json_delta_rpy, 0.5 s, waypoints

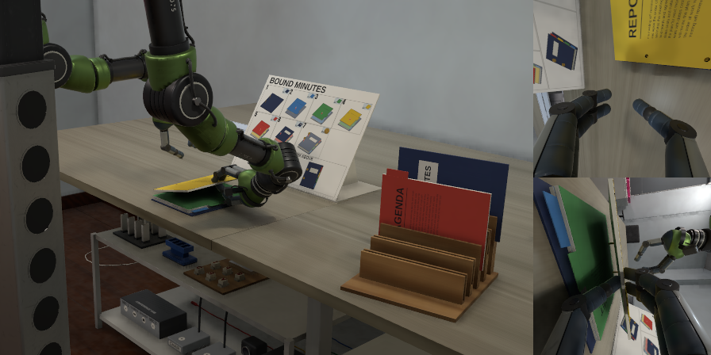R 483 -121 58, 31 95 -11, 3 10 99, 0, tips 0 -8 144, 12 7 146, -12 8 146. L 583 49 103, 47 -17 -87, -82 30 -50, 29, tips 0 24 145, 12 -23 147, -12 -23 147. Base. Camera -968 -1007 565, 85 44 -28, 47 -88 2

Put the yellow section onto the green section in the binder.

{"right": {"position": {"x": -0.7, "y": -1.4, "z": -17.3}, "rotation": {"roll": -19.3, "pitch": 6.0, "yaw": -1.1}, "thumb": {"thumb_x": 0.0, "thumb_y": 23.6, "thumb_z": -12.5}, "index": {"index_x": 0.0, "index_y": -27.4, "index_z": -17.5}, "middle": {"middle_x": 0.0, "middle_y": -27.7, "middle_z": -16.8}}, "left": {"position": {"x": 0.0, "y": -0.2, "z": 0.1}, "rotation": {"roll": 0.1, "pitch": 0.0, "yaw": 0.0}, "thumb": {"thumb_x": 0.0, "thumb_y": 0.3, "thumb_z": 0.1}, "index": {"index_x": 0.0, "index_y": 0.6, "index_z": -0.5}, "middle": {"middle_x": 0.0, "middle_y": 0.6, "middle_z": -0.5}}, "base": {"forward": 0.2, "left": 0.2, "turn_left": 0.1}}
